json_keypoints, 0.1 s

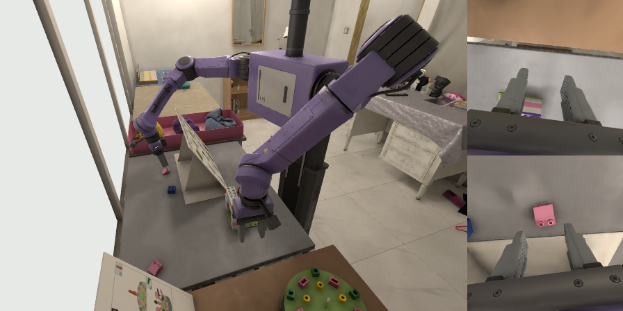R 498 -319 72, -21 3 -98, -11 -99 0, 51. L 439 300 153, 0 0 -100, 95 -32 0, 47. Base. Camera 707 629 667, -46 -72 -53, -84 54 0
{"right": {"points": [523.7, -321.9, 189.5, 502.3, -283.2, 72.4, 494.2, -354.1, 72.2]}, "left": {"points": [439.9, 300.3, 273.2, 471.0, 289.9, 153.1, 407.7, 311.0, 153.4]}, "base": [0.0, 0.0, 0.000]}

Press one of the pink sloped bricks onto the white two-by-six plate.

{"right": {"points": [522.1, -321.7, 176.9, 501.5, -283.1, 59.6, 493.5, -354.1, 59.4]}, "left": {"points": [439.5, 300.2, 273.5, 470.7, 289.9, 153.3, 407.4, 311.0, 153.6]}}
